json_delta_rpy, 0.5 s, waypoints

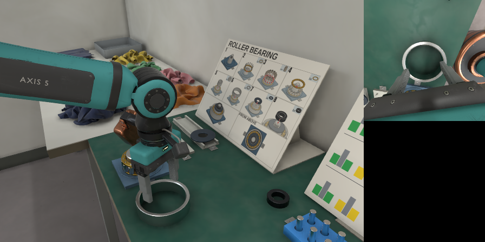R 561 -304 63, 0 1 -100, -100 1 0, 78. Camera 194 -679 486, 69 57 -45, 61 -79 -6

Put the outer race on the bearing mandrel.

{"arm": {"position": {"x": -0.8, "y": -1.2, "z": -13.2}, "rotation": {"roll": -0.4, "pitch": 0.0, "yaw": 0.2}}}
